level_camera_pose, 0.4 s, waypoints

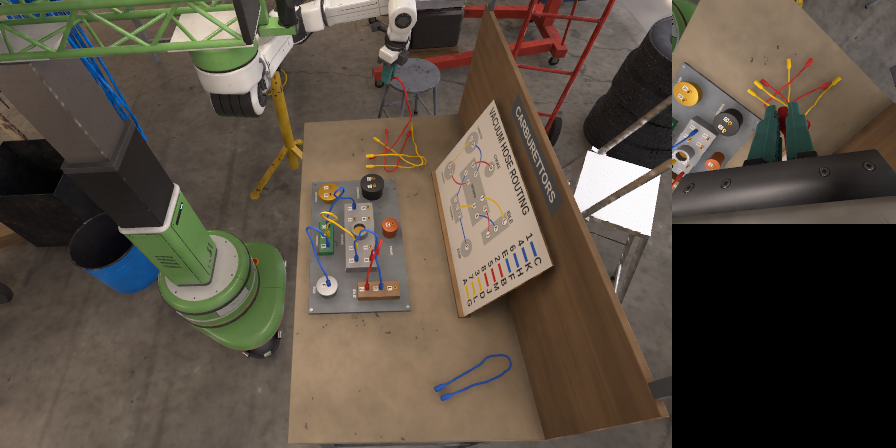R 117 797 1085, -12 99 11, 63 0 78, 12. Base. Camera 1125, -5 84 55, 100 7 0
R529699521488599511563500578012 B500500500

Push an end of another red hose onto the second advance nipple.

R530691521487599511563500578000
